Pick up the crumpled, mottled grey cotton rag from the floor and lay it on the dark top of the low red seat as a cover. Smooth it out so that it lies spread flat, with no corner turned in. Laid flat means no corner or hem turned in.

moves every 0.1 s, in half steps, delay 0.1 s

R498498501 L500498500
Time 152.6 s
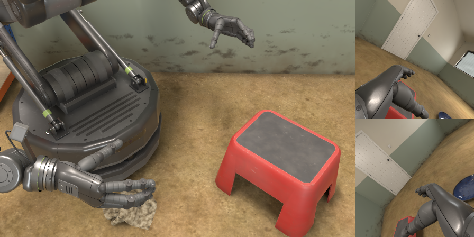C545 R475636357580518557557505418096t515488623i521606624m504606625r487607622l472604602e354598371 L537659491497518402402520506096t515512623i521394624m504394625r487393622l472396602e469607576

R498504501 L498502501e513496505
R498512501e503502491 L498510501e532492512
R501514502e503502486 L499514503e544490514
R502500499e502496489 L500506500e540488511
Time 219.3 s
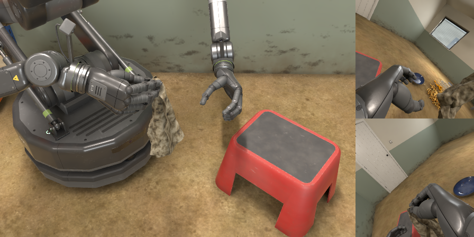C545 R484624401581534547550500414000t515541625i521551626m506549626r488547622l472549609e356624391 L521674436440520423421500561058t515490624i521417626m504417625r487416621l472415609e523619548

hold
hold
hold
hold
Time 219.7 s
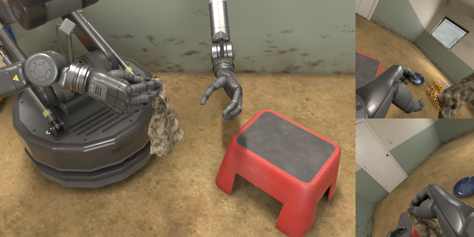C545 R484624401581534547550500414000t515541625i521551626m506549626r488547622l472549609e356624391 L521674436440520423421500561058t515490624i521417626m504417625r487416621l472415609e523619548

hold
hold
hold
hold
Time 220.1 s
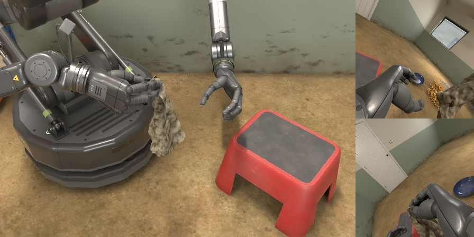C545 R484624401581534547550500414000t515541625i521551626m506549626r488547622l472549609e356624391 L521674436440520423421500561058t515490624i521417626m504417625r487416621l472415609e523619548

hold
hold
hold
hold
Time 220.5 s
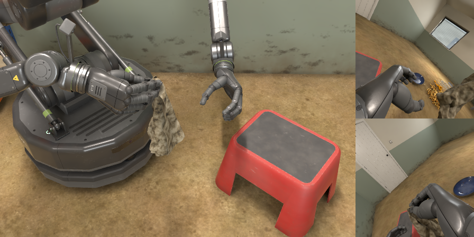C545 R484624401581534547550500414000t515541625i521551626m506549626r488547622l472549609e356624391 L521674436440520423421500561058t515490624i521417626m504417625r487416621l472415609e523619548

hold
hold
hold
hold
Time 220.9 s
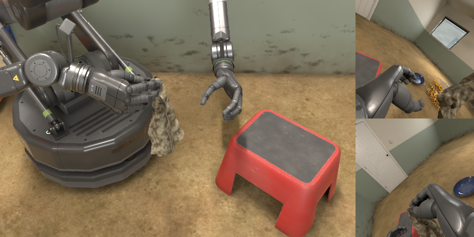C545 R484624401581534547550500414000t515541625i521551626m506549626r488547622l472549609e356624391 L521674436440520423421500561058t515490624i521417626m504417625r487416621l472415609e523619548

R500500500497494502500
R501502497492488506500
R502502496486480507500
R504504495481474511500
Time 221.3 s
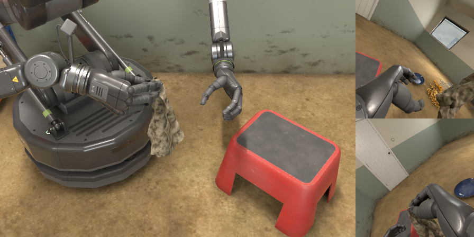C545 R484625400578538550555498416000t515541625i521551626m506549626r488547622l472549609e356622388 L521674436440520423421500561058t515490624i521417626m504417625r487416621l472415609e523619548

R503506493478470513500
R503506493478468513500
R503506493478468513500
R504504495479468515500
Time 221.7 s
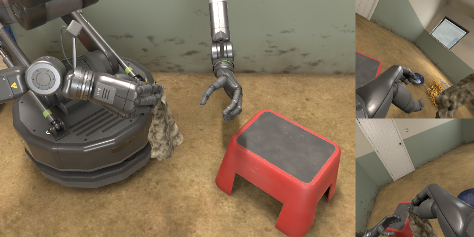C545 R485627400563552558571492430000t515541625i522551626m506549626r488547622l472549609e359610374 L521674436440520423421500561058t515490624i521417626m504417625r487416621l472415609e523619548

R504504495479468515500
R505504497478468513500
R505506497478468513500
R505506497478468513500
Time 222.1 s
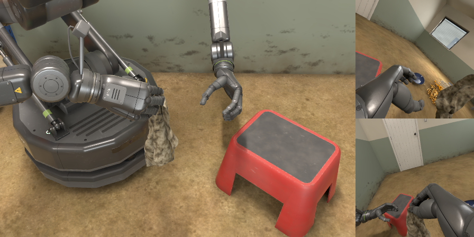C545 R485629399544566561585490449000t515542625i522551626m506549626r488547622l472549609e366597363 L521674436440520423421500561058t515490624i521417626m504417625r487416621l472415609e523619548

R505504497478466513500
R506504498478466513500
R506506498478468513500
R506508501478468513500e548474481
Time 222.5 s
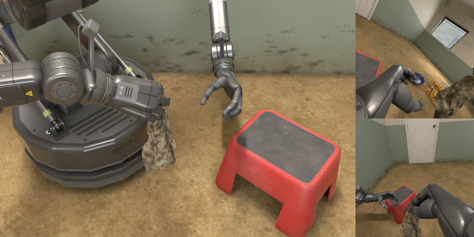C545 R485631398524578558595492470000t515542625i522551626m506550626r488547622l472549609e374588357 L521674436440520423421500561058t515490624i521417626m504417625r487416621l472415609e523619548

R504506499478468513500
R504504499479470512500
R503504501485476510500
R503502501489484508500
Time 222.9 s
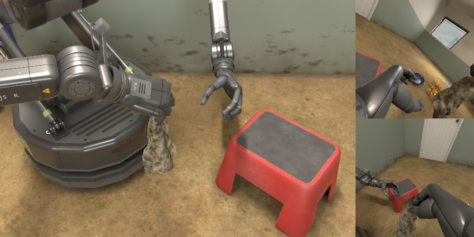C545 R486633397506587549600498492000t515542625i522551626m506550626r488547622l472549609e383584353 L521674436440520423421500561058t515490624i521417626m504417625r487416621l472415609e523619548

R500500500
hold
hold
hold
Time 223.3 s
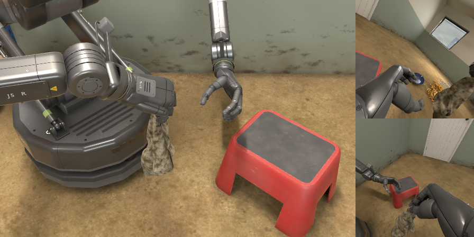C545 R486634397501589546600500497000t515542625i522551626m506550626r488547622l472549609e386583353 L521674436440520423421500561058t515490624i521417626m504417625r487416621l472415609e523619548

hold
hold
R499498498503504498500 Lt500497500i500501499m500502500r500502500l500502500
R499498496508512494500 Lt500494500i500504499m500505500r500505500l500505500
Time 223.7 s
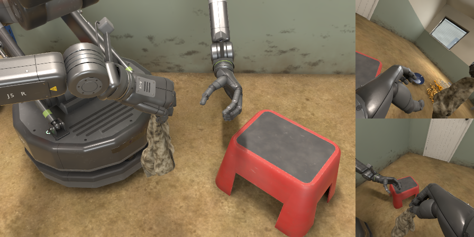C545 R486634397502589546600500496000t515542625i522551626m506550626r488547622l472549609e386583353 L521674436440520423421500561058t515490624i521417626m504417625r487416621l472415609e523619548

R498496494514520493500 Li500505500
R499496491519526492500 Lt500495500i500505500m500505500r500505500l500504500
R499496491522530490500 Lt500496500i500502500m500501500
R499496491524532488500 Lt501485498i500507499m500503499
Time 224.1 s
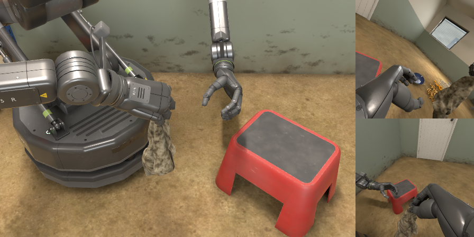C545 R486633396513583554598496482000t515542625i522551626m506550626r488547622l472549609e381585354 L521674436440520423421500561047t515484624i520422625m504422625r487422621l472420609e523619548

R499496491524532488500 Lt500498500i500501500m500501500
R498496490524532488500 Lt501490499i500506500m500504500
R499496491524532488500 Lt500507501i501498501m500500501
R499496491524532488500 Lt500506501
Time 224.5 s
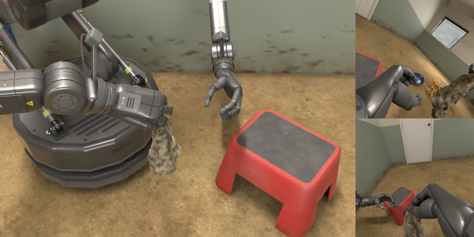C545 R487633394532572562591494460000t515542625i522551626m506550626r488547622l472549609e374588356 L521674436440520423421500561034t516475624i520427625m504425625r487423621l472421609e523619548

R499498491524532488500
R497498492524532488500 Li500499500
R498498494524534488500
R501496494522534490500
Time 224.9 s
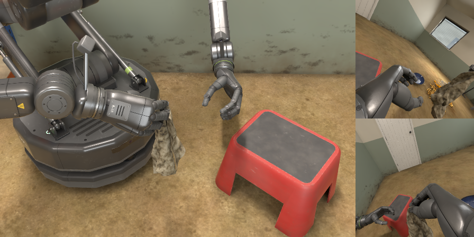C545 R488632392551559563580495440000t515542625i522551626m506550626r488547622l472549609e367596362 L521674436440520423421500561043t515482625i521424626m504424625r487423621l472421609e523619548

R501496494519536492500
R501496494514536493500
R499496496510540493500
R499496496504542495500e499580572
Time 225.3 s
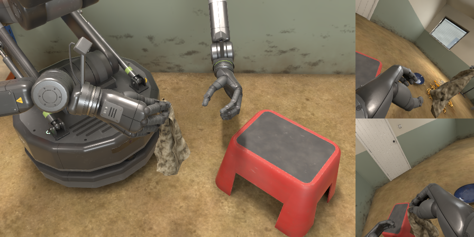C545 R489631390568548555563499422000t515542625i522551626m506550626r488547622l472549609e362610372 L521674436440520423421500561043t515482625i521424626m504424625r487423621l472421609e523619548

R499494496501542497500
R502492496501542497500
R503492498501542497500
R502494499499538498500
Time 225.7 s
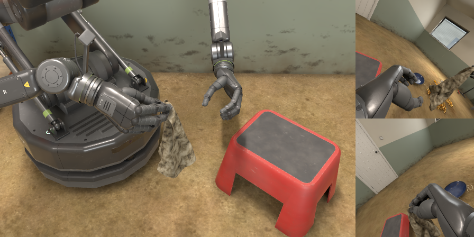C545 R489630388582546534538500408000t515542625i522551626m506550626r488547622l472549609e363625386 L521674436440520423421500561043t515482625i521424626m504424625r487423621l472421609e523619548

R502496499499526498500 Le508496494
Le519488489
R500498500500502500500 L499498498e529484485
Le532482483
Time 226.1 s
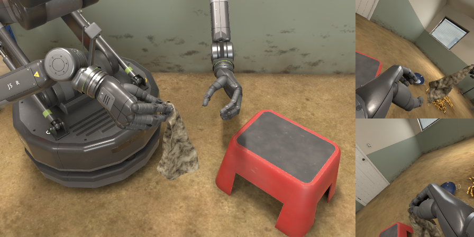C545 R490630388587545521524499403000t515542625i522551626m506550626r488547622l472549609e367634398 L521674436440520423421500561043t515482625i521424626m504424625r487423621l472421609e524618547

Le532482483
Le532480483
Le531482481
Le531482478
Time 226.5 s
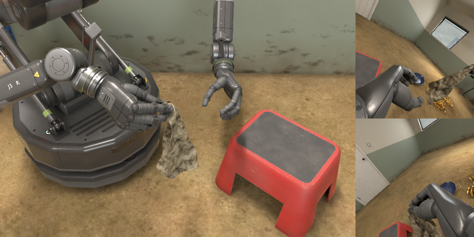C545 R490630388587545521524499403000t515542625i522551626m506550626r488547622l472549609e367634398 L521674436440520423421500561043t515482625i521424626m504424625r487423621l472421609e531614544

R500496500500506500500 L493496497500498500500
R499496498499520498500 L478494486500490500500
R501494497499534498500 L460492474500482500500
R502494499501542497500e554544584 L446488464497478499500e447548508
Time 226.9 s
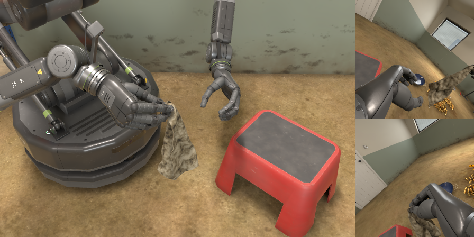C545 R490629387588545514516499401000t515542625i522551626m506550626r488547622l472549609e369636401 L519674434443520420419500558043t515482625i521424626m504424625r487423621l472421609e533613542

R503492498502544499500 L440488459497474499500e433556505
R503496498502542499500 L439488457498472501500
R505494497499542498500e564524568 L439488457500472500500
R505496497499542498500e562514537 L441488458500472500500
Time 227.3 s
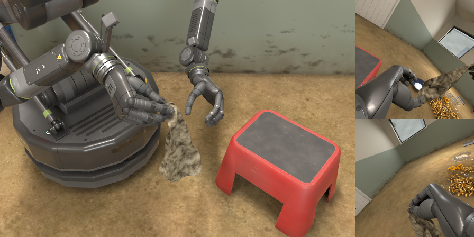C545 R491628385589544488487499401000t515542625i521551626m506550626r488547622l472549609e380644417 L508672425458519411410500543043t515482625i521424626m504424625r487423621l472421609e521624543

R505494497499540498500e564506504 L441488458499472498500
R505494497501542497500e567502488 L438488456497472499500
R507492495501540497500e569500491 L439488457499472498500
R507492495499540498500e569500508 L439488457500472500500
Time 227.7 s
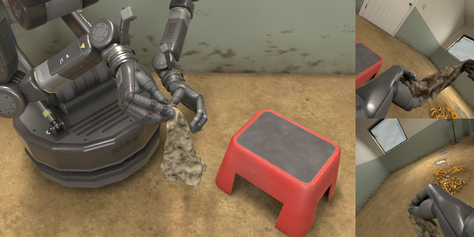C545 R492628384582543463459499409000t515542625i521550626m506550626r488547622l472549609e392646421 L497670416476518405403500525043t515482625i521424626m504424625r487423621l472421609e502636539

R505494497500536500500 L440488459498474501500
R503496498500528500500 L448490463498478501500
R503496498502518499500 L462492473499484498500
L478494486500490500500
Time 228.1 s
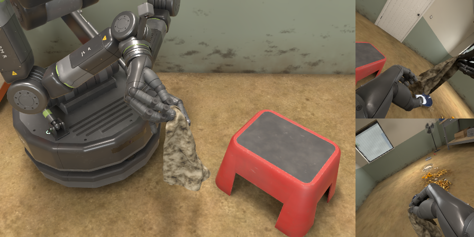C545 R493627382573542446440500420000t515542625i521550626m506549626r488547622l472549609e404646424 L487668408492517402400500508043t515482625i521424626m504424625r487423621l472421609e484643531

hold
hold
hold
hold
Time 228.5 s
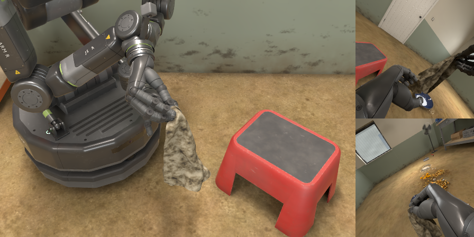C545 R493627382571542444439500421000t515542625i521550626m506549626r488547622l472549609e406645425 L485668407495518402400500505043t515482625i521424626m504424625r487423621l472421609e480644528

hold
hold
R515498511496504498500e518496490 L500494493499490498500t500502500i500498500m500498500r500498500l500498500
R533498523494510495500e541490481 L503490486499480498500t500508500i500492500m500492500r500492500l501493500
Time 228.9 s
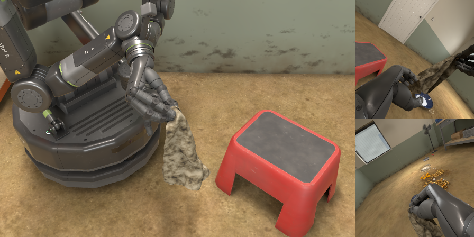C545 R493627382571542444439500421000t515542625i521550626m506549626r488547622l472549609e406645425 L485668407495518402400500505043t515482625i521424626m504424625r487423621l472421609e480644528

R550498533490514490500e563484475 L501486477497470499500t500509500i500491500m500491500r500491500l501493500
R555500537490516490500e572478477 L503486476497464499500
R551500535490514490500e570478481 L501484473497462499500l500498500
R541498528494512492500e559478486 L503482473497462499500e456504426
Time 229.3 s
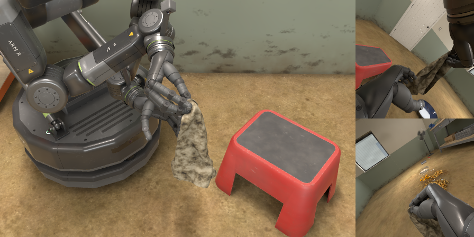C545 R503627388568534435431499428000t515542625i521550626m506549626r488547622l472549609e417643422 L487666403516516403401500483061t515491625i521415626m504415625r487414621l473413609e471645520

R523498516497506495500e534486493 L503484473497462499500l500499500e473502419
Re515494497 L505484472497462499500e482498415
R500498500500500500500 L502486474500466500500e487496421
L501488480500474500500e496496435
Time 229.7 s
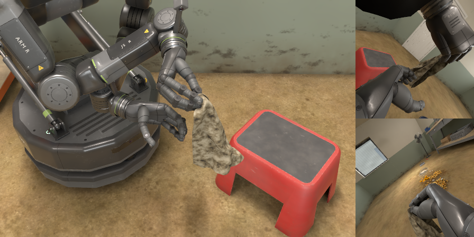C545 R507627391566530432428500430000t515542625i521550626m506549626r488547622l472549609e425640420 L489663398541514410409500458062t515491625i521415626m504415625r487414621l473412609e464645505

L500490490500486500500e501496460
hold
hold
L498500501500500500500
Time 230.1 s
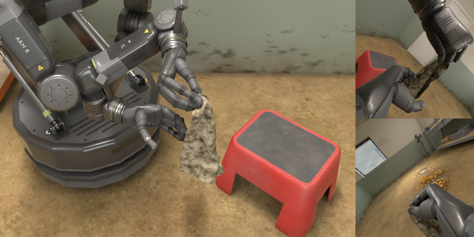C545 R507627391566531432428500430000t515542625i521550626m506549626r488547622l472549609e425640420 L489661396549514414413500450062t515491625i521415626m504415625r487414621l473412609e464645497

hold
L500498500
hold
hold
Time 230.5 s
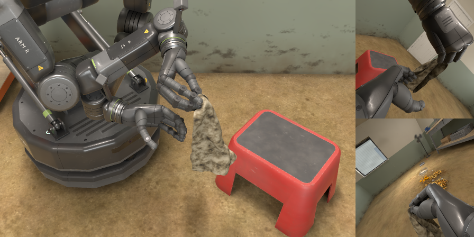C545 R507627391566531432428500430000t515542625i521550626m506549626r488547622l472549609e425640420 L489662396549514414413500450062t515491625i521415626m504415625r487414621l473412609e463645497

hold
hold
hold
hold
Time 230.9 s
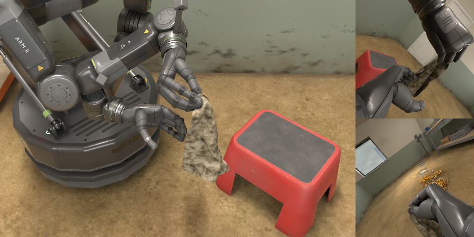C545 R507627391566531432428500430000t515542625i521550626m506549626r488547622l472549609e425640420 L489662396549514414413500450062t515491625i521415626m504415625r487414621l473412609e463645497

hold
hold
hold
hold
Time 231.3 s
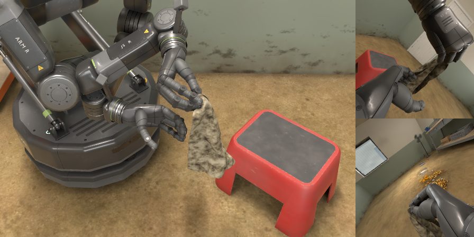C545 R507627391566531432428500430000t515542625i521550626m506549626r488547622l472549609e425640420 L489662396549514414413500450062t515491625i521415626m504415625r487414621l473412609e463645497

hold
hold
hold
hold
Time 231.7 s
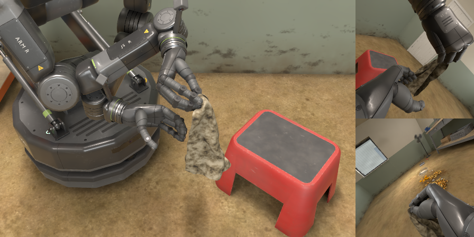C545 R507627391566531432428500430000t515542625i521550626m506549626r488547622l472549609e425640420 L489662396549514414413500450062t515491625i521415626m504415625r487414621l473412609e463645497

hold
hold
hold
hold
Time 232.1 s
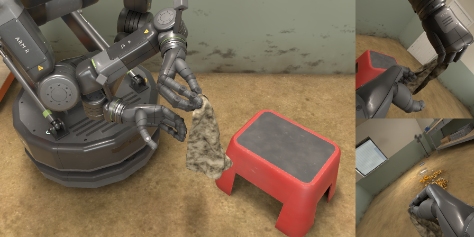C545 R507627391566531432428500430000t515542625i521550626m506549626r488547622l472549609e425640420 L489662396549514414413500450062t515491625i521415626m504415625r487414621l473412609e463645497

hold
hold
hold
hold
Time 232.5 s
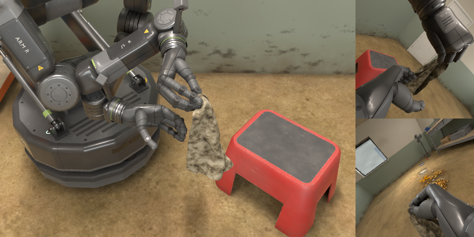C545 R507627391566531432428500430000t515542625i521550626m506549626r488547622l472549609e425640420 L489662396549514414413500450062t515491625i521415626m504415625r487414621l473412609e463645497

hold
hold
hold
hold
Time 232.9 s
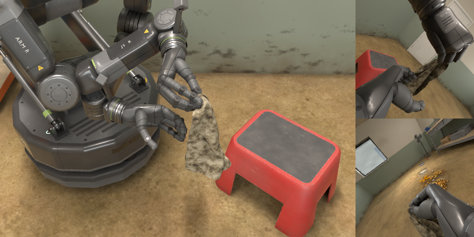C545 R507627391566531432428500430000t515542625i521550626m506549626r488547622l472549609e425640420 L489662396549514414413500450062t515491625i521415626m504415625r487414621l473412609e463645497

hold
hold
hold
hold
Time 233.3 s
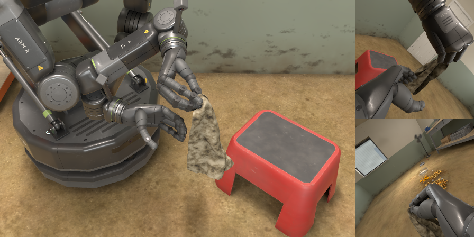C545 R507627391566531432428500430000t515542625i521550626m506549626r488547622l472549609e425640420 L489662396549514414413500450062t515491625i521415626m504415625r487414621l473412609e463645497

hold
hold
hold
hold
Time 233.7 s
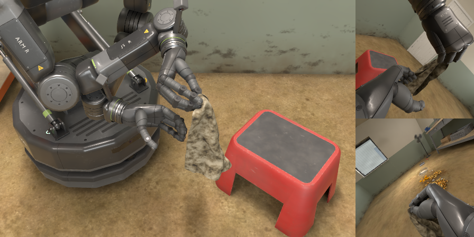C545 R507627391566531432428500430000t515542625i521550626m506549626r488547622l472549609e425640420 L489662396549514414413500450062t515491625i521415626m504415625r487414621l473412609e463645497

hold
hold
hold
hold
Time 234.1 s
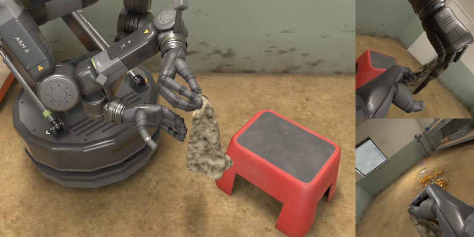C545 R507627391566531432428500430000t515542625i521550626m506549626r488547622l472549609e425640420 L489662396549514414413500450062t515491625i521415626m504415625r487414621l473412609e463645497

hold
hold
hold
hold
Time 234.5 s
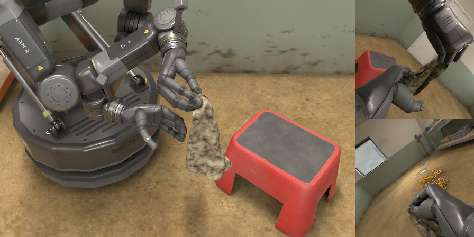C545 R507627391566531432428500430000t515542625i521550626m506549626r488547622l472549609e425640420 L489662396549514414413500450062t515491625i521415626m504415625r487414621l473412609e463645497

hold
hold
hold
hold
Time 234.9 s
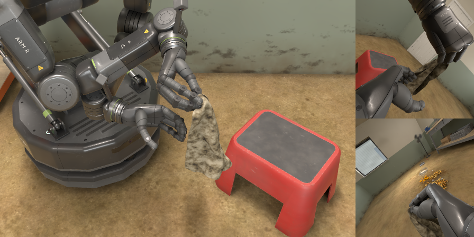C545 R507627391566531432428500430000t515542625i521550626m506549626r488547622l472549609e425640420 L489662396549514414413500450062t515491625i521415626m504415625r487414621l473412609e463645497

hold
hold
hold
hold
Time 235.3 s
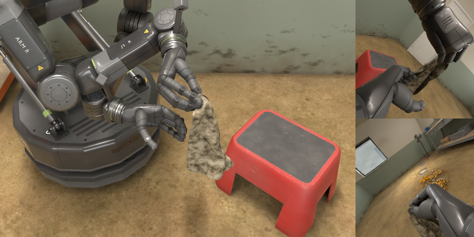C545 R507627391566531432428500430000t515542625i521550626m506549626r488547622l472549609e425640420 L489662396549514414413500450062t515491625i521415626m504415625r487414621l473412609e463645497

hold
hold
hold
hold
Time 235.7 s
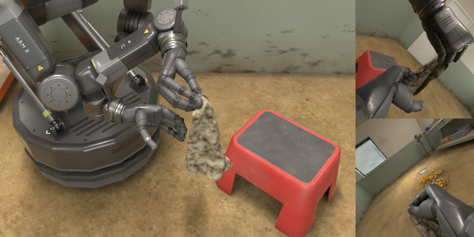C545 R507627391566531432428500430000t515542625i521550626m506549626r488547622l472549609e425640420 L489662396549514414413500450062t515491625i521415626m504415625r487414621l473412609e463645497

hold
hold
hold
hold
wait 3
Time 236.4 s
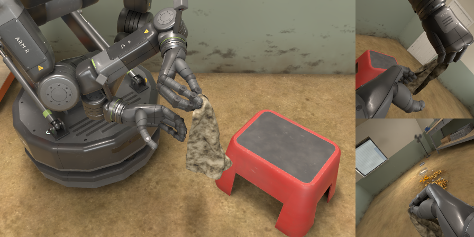C545 R507627391566531432428500430000t515542625i521550626m506549626r488547622l472549609e425640420 L489662396549514414413500450062t515491625i521415626m504415625r487414621l473412609e463645497

hold
L503498486e512500479
L504500471e524498461
L506500459e530496448
L509502460e530492448
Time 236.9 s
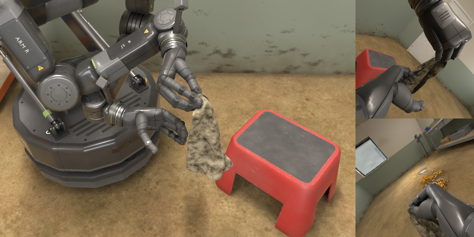C545 R507627391566531432428500430000t515542625i521550626m506549626r488547622l472549609e425640420 L490662392549514414413500450062t515491625i521415626m504415625r487414621l473412609e466645493

L515500463e532492451
L521500464e534490454
L519504465e531490454
L515508465e526486453
